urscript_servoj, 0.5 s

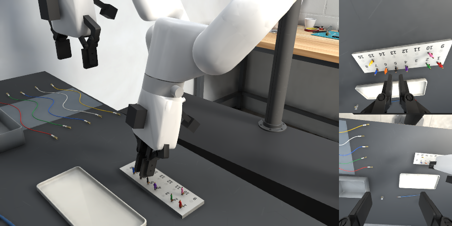R joints 93 -33 -59 116 -28 83 -138, 452 -206 247, 0 0 -100, 0 100 0, 89. L joints 53 9 -9 128 -12 30 -139, 439 -20 63, 25 -6 -97, 23 97 0, 13. Camera 798 375 426, -66 -61 -43, -68 74 0
servoj([1.6270, -0.5755, -1.0365, 2.0287, -0.4914, 1.4477, -2.4069]) # right
rq_move(0) # right
servoj([0.9294, 0.1652, -0.1548, 2.2411, -0.2174, 0.5199, -2.4217]) # left
rq_move(218) # left

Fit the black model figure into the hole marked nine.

servoj([0.9257, 0.1804, -0.1551, 2.2516, -0.2239, 0.4934, -2.4260]) # left
